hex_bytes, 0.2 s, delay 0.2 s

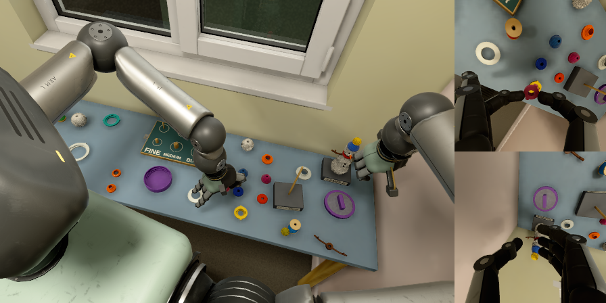R 420 619 392, 28 93 26, -96 28 4, 25, tips 0 -22 145, 23 20 147, 0 20 147, -23 20 147. L 30 759 396, 19 97 16, 94 -23 24, 19, tips 0 20 129, 23 -92 138, 0 -16 130, -23 -92 138. Camera 874, 4 82 57, 100 -5 0

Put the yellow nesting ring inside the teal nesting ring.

800800800800800800CC080080080080080080080080080080080080070C8A18F58EC7B969DF86800800800800800800800800800800800800
